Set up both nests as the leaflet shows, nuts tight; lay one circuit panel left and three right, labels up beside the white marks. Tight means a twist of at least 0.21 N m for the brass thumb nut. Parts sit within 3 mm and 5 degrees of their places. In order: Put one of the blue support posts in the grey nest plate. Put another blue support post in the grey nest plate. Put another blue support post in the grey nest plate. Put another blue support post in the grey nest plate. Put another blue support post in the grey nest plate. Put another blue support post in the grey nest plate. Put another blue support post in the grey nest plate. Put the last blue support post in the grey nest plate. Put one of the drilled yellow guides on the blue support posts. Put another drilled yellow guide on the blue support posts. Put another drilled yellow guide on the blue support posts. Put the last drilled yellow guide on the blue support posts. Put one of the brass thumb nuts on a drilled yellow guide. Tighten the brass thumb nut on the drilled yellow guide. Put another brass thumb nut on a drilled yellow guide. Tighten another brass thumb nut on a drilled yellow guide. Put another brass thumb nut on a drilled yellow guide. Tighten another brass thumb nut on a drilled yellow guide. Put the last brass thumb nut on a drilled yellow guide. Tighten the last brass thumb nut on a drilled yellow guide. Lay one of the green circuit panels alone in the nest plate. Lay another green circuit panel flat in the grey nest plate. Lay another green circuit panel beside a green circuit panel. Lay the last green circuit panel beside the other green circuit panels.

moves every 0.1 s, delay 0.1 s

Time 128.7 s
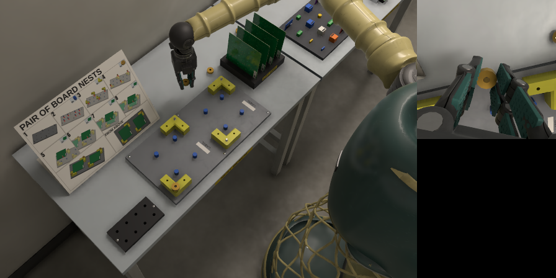C560 R477811490500600500593500537024e586735543

R489499454500445500500e472499484
R489499455500445500500e472500484
R489499459500447500500e474501486
R492500467499452500500e479500487
R494500475499461500500e485500490
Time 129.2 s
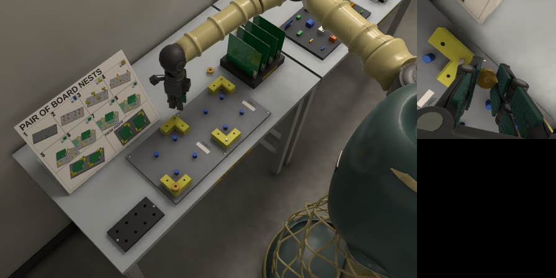C560 R471811467501600500518500598024e570734535

R496500481500474500500
R496501486500487500500
R497503490
R498505493
R499503497500500501500
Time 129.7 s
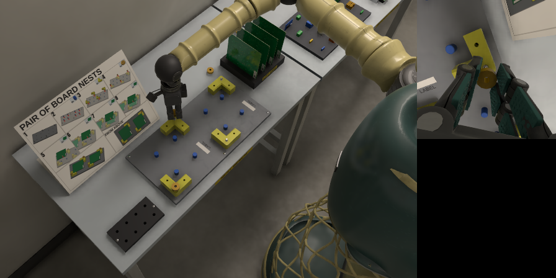C560 R469812459501600500485500599024e564734530

hold
hold
hold
R500504499
R500508499500500499500e499508499
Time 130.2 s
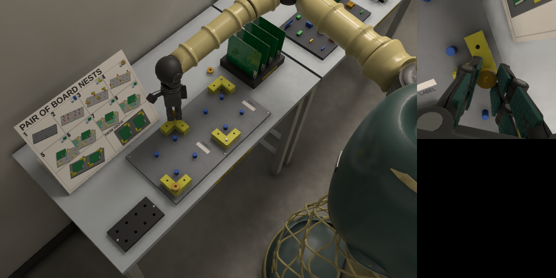C560 R468813459500600500485500599024e564734530

R500508500
R500507500
R500506499
R500506499500503500500
R500503500500517500500e500502500
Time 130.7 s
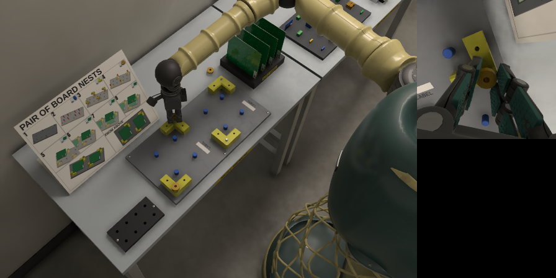C560 R468817459501600500485500599024e563737529

R500503499500532500500e500503500
R500500499500543500500e499503499
R500499499500549500500e502503501
R500499499500551500500
R500499500500551500500e500503500
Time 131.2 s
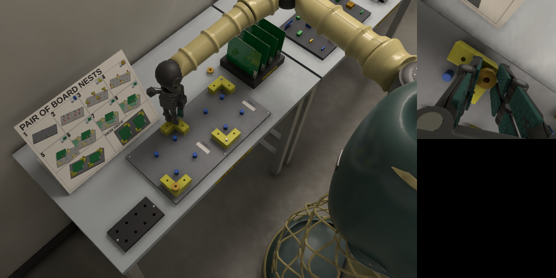C560 R468818459501600500552500585024e563738529

R500499500500551500500
R500499500500551500500e500502500
R500499500500549500500e500502500
R500499500500546500500e500502500
R500499500500539500500e500501500
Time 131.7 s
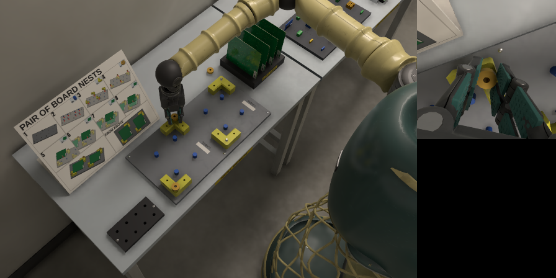C560 R468818459501600499600499509024e564739530

R500499500500523500500
hold
hold
R500499500500500500514
R500499500500500500509
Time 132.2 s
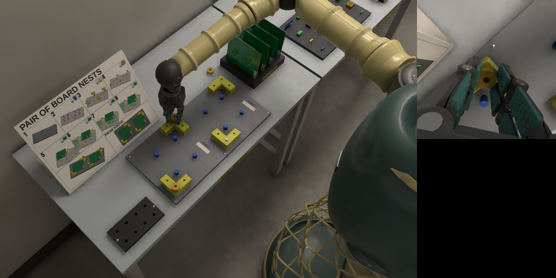C560 R468818459501600499598499481024e564739530

hold
hold
hold
R503500499
R507500498
R508499504
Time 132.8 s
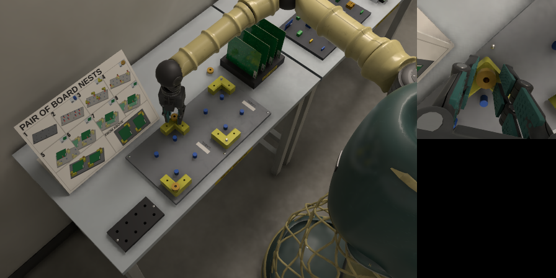C560 R469818459501600499598499481033e564739530

R508499513e510502507
R502499516e506503504
R493500511e496501497
R487500493e486499490
R487501470e477502483
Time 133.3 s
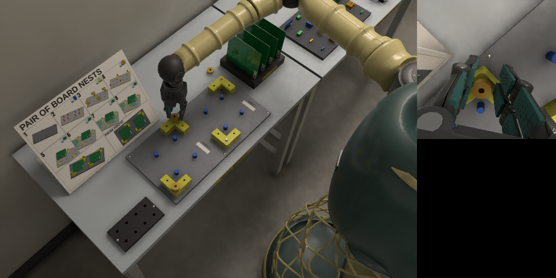C560 R469817464500600499598500481033e566739532

R495500466e483502487
R507500480e496499497
R513500505e512499509
R514500529e523501517
R505499532e518501513
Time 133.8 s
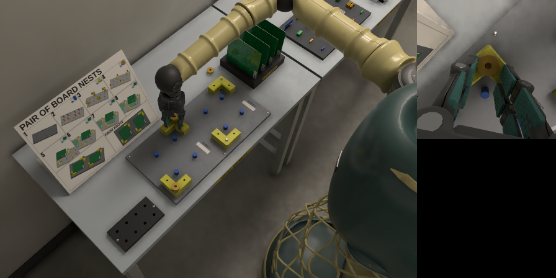C560 R469818455500600500598500481035e563740529

R494500519
R487500494
R487501469e477500483
R495500466e483502487
R507500481e496500497
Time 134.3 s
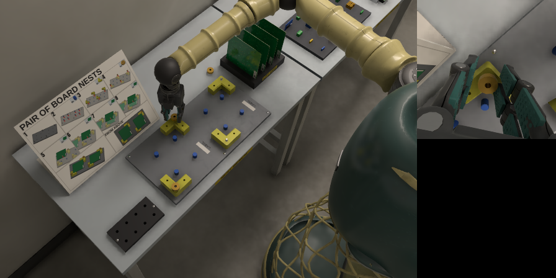C560 R467818459501600499598499481035e562740529

R513500506e512500509
R514500529e523500517
R506500532e518500513
R494500519e504501503
R487500494e486500490
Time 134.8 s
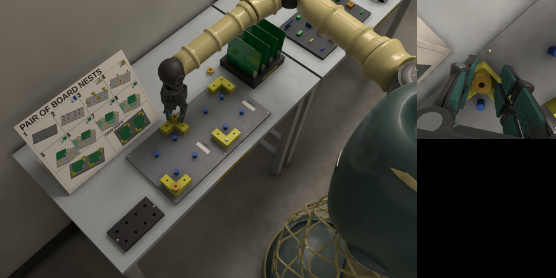C560 R470818462500600499598500481034e567740532

R487500470e477500483
R489500467e479500484
R494500482e490501492
R496499497e498502498
R497499500500500501500e500500500
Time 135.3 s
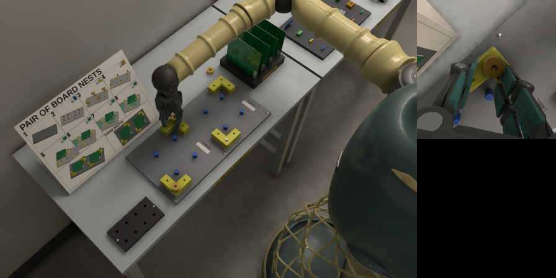C560 R466818454502600500598498481035e560740527

hold
hold
R502499498
R510499497
R514499509e514499511
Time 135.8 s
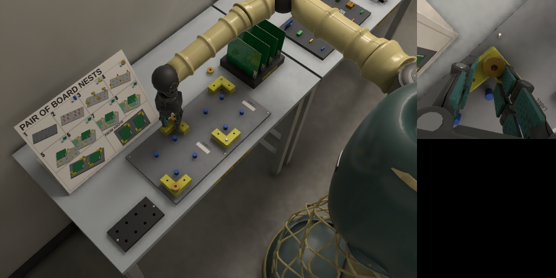C560 R467818454501600500598499481033e560740527

R513499529e523501517
R505500533
R494500519
R488500494
R486499470e480502485
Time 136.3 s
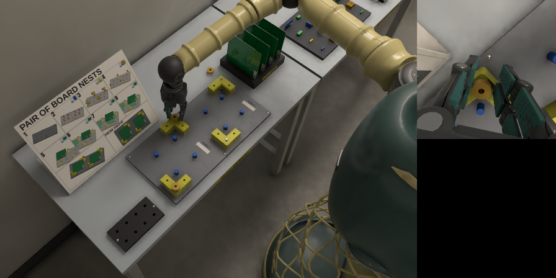C560 R469818464500600499598500481033e566740532

R495499467e483503487
R507499480e496500497
R513500505e513500510
R513500529e523500517
R506500532e518500513
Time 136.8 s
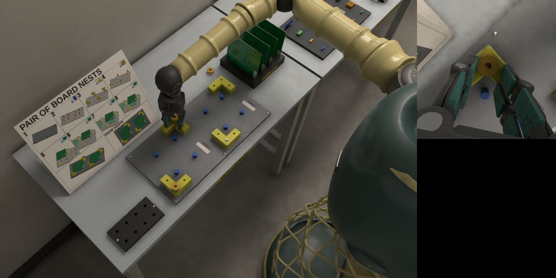C560 R469818455500600500598500481035e562740529

R494500519e503501502
R487500494
R487500470
R495500466e483502487
R507500480
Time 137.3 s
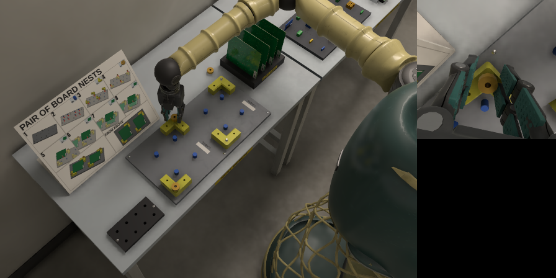C560 R467818459501600499598499481034e562740529

R513500506
R513500530e524499518
R506500532
R494500518
R488499500
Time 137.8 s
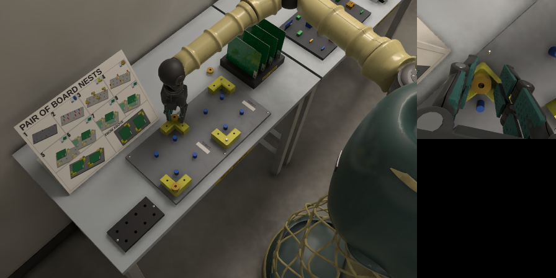C560 R470819462500600499598500481034e566740532

R490499485e488502491
R495499484
R501499490
R504500496
hold
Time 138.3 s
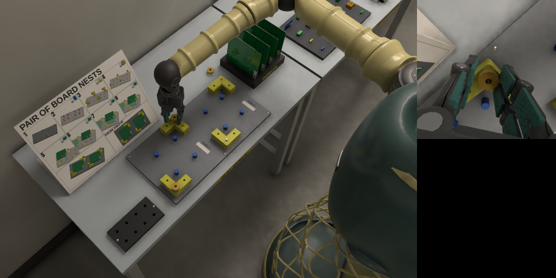C560 R468819459501600500598499481033e563740529

hold
hold
R500500500500500500483
hold
R500499500
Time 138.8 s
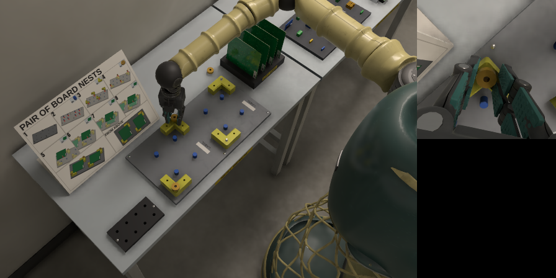C560 R468819459501600500598499481025e563740530

hold
hold
R500499500500511500500
R500499500500528500500e500501500
R500499500500538500500e500504500
R500499500500542500500
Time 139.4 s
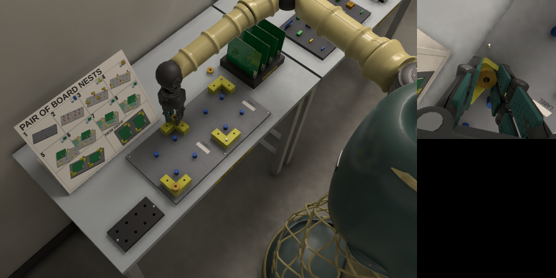C560 R468819459501600500589499455024e564740530

R500499500500542500500e500501500
R500499500500542500500e502504501
R500499500500542500500
R500499500500542500500e499502499
R500499500500535500500
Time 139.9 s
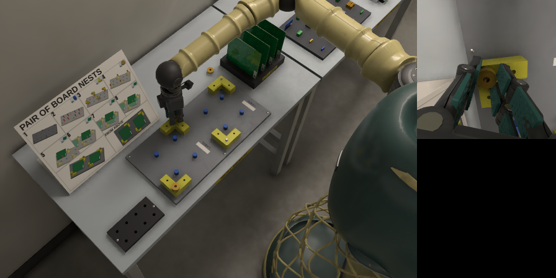C560 R468819459500600500532499405024e564741530

R500499500500524500500
R500499500500517500490e500501500
R500500500500495500500
hold
hold
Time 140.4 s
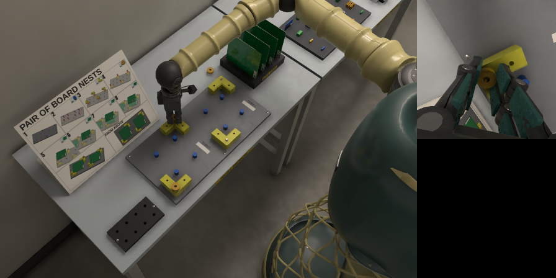C560 R468819459501600499509499400023e564741530

hold
hold
R500500500500518500500e502503501
R500500500500535500500
R500500500500527500500
hold
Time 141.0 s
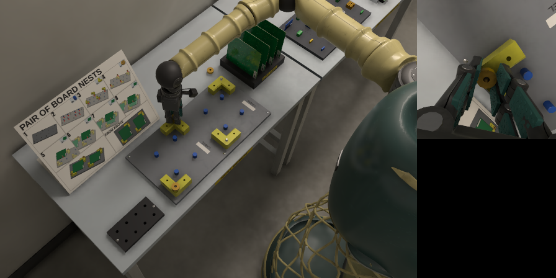C560 R468819459500600499481500402024e564741530

hold
hold
R500500500500501500523
hold
hold
hold
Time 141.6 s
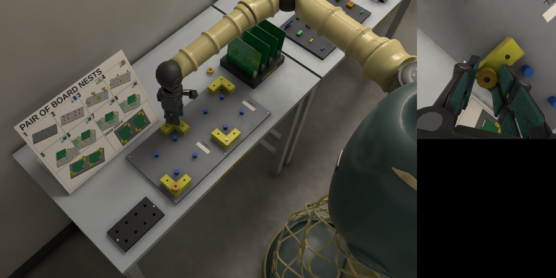C560 R468819459500600499477500403040e564741530

hold
hold
R500495499e500501500
R500487499e501498501
R503481504500498500500e506493505
R507479513500494500500e513489510
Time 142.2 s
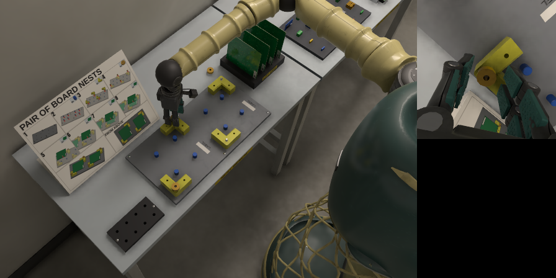C560 R468816459500600499477499403047e564741530

R513484526500488500500e520491514
R519493540500480500500e532495521
R524501550500475500500e540499524
R526503553500474500500e542499523
R526501554500474500500e542496521
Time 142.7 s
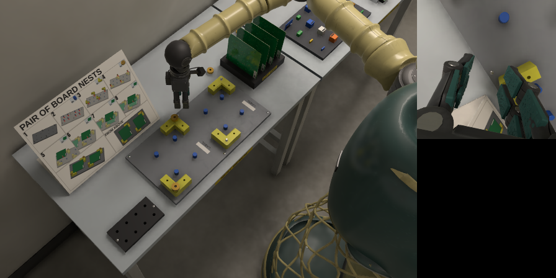C560 R477811475500600499505499400047e578738539

R526503553501474500500e543499519
R526502553501474500500e543501517
R526501554501474500500e542498515
R526505551500473499500e537499512
R522502546500472499500e532500509
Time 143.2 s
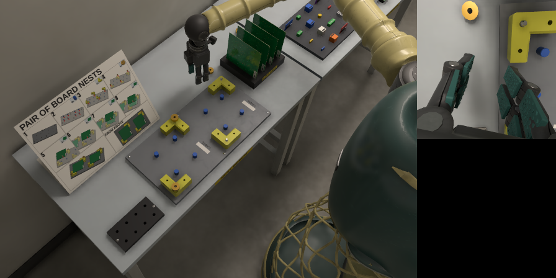C560 R491812504500600499551500414047e602737549

R518505538501478500500
R513509527501488500500
R508512517
R503514507
R501512501
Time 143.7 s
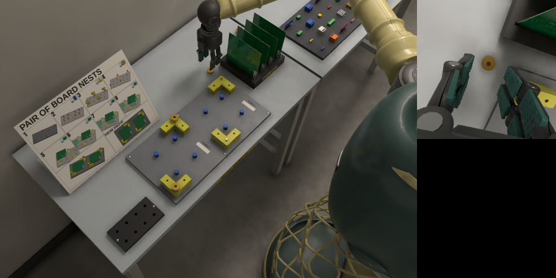C560 R500816523500600499576499434047e615737552

hold
hold
hold
hold
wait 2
R499499498
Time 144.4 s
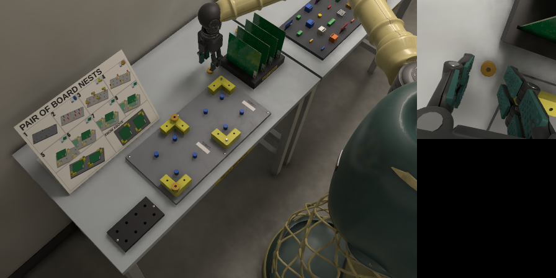C560 R500819523500600500575499434047e615738552

hold
hold
hold
R501504499500496500500
R502510498500492500500e501506500
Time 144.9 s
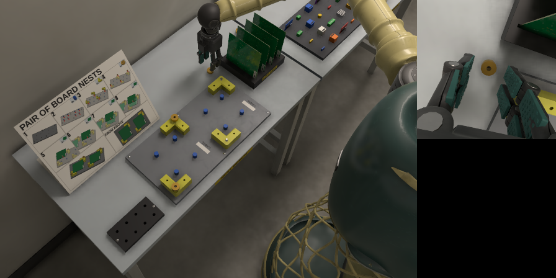C560 R500819523500600500575499434047e614738552

R502518498500491500500e502511500
R502522498500493500500e498510499
R501520499500496500500
R500514499500499500472
R501507499
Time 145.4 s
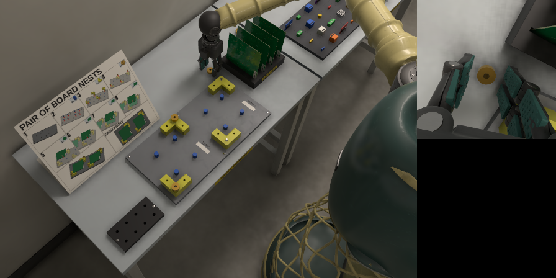C560 R500828522500600499583499444047e614741552

R501502499
hold
R500498499
R500491499
R500482499
